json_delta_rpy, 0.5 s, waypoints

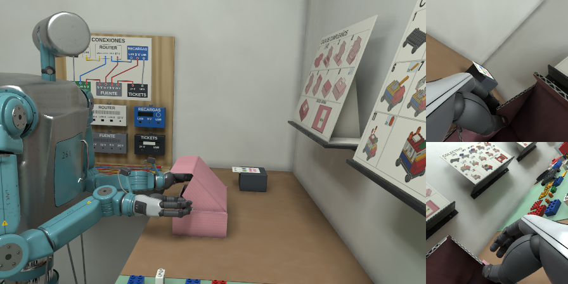R 501 -106 105, 90 43 -4, 43 -90 0, 24, tips 14 27 124, 21 67 125, 4 67 125. L 548 135 101, 91 -41 -2, -41 -91 0, 0, tips 15 -39 124, 20 -53 126, 5 -54 124. Base. Camera 547 -996 450, 3 98 -19, 100 -2 4

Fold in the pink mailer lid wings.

{"right": {"position": {"x": 45.2, "y": -36.5, "z": 65.6}, "rotation": {"roll": -6.7, "pitch": 13.2, "yaw": 16.1}, "grip": 0.37, "thumb": {"thumb_x": 1.0, "thumb_y": -7.3, "thumb_z": -0.2}, "index": {"index_x": 0.1, "index_y": 7.2, "index_z": 0.0}, "middle": {"middle_x": 0.5, "middle_y": 7.1, "middle_z": -0.1}}, "left": {"position": {"x": 0.3, "y": -1.3, "z": -3.5}, "rotation": {"roll": 0.4, "pitch": 1.1, "yaw": -0.3}, "thumb": {"thumb_x": 2.7, "thumb_y": -17.0, "thumb_z": -6.2}, "index": {"index_x": 0.2, "index_y": 14.1, "index_z": -5.7}, "middle": {"middle_x": -0.3, "middle_y": 6.7, "middle_z": -3.0}}, "base": {"forward": 0.5, "left": -0.4, "turn_left": 0.0}}
